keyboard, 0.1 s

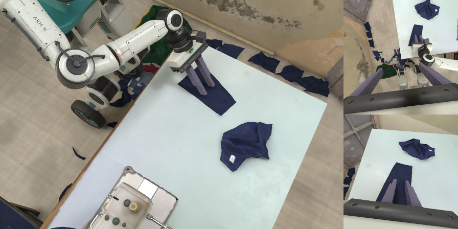R 114 892 489, 47 79 -40, -65 0 -76, 30. L 84 566 701, 0 100 0, -52 0 -86, 128. Camera 1677, 0 92 40, 100 0 0

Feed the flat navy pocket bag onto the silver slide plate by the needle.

R> f2
